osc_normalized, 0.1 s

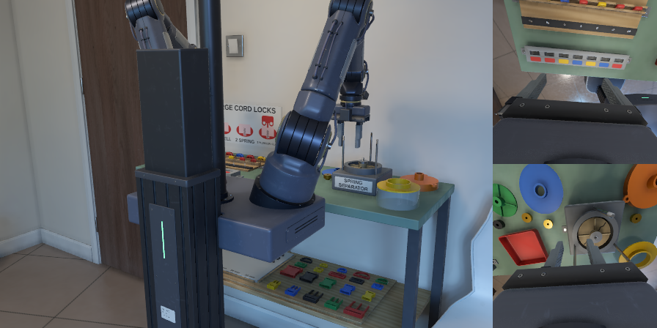R 463 -144 137, 0 0 -100, 1 -100 0, 45. L 332 416 197, 0 0 -100, 0 -100 0, 110. Base. Camera -914 -741 442, 78 57 -24, 58 -81 -2

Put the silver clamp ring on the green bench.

[-0.011, -0.087, -0.048, 0.000, 0.000, 0.000, 0.18, 0.000, 0.000, 0.000, 0.000, 0.000, 0.000, -1.00, 0.000, 0.000, 0.000]
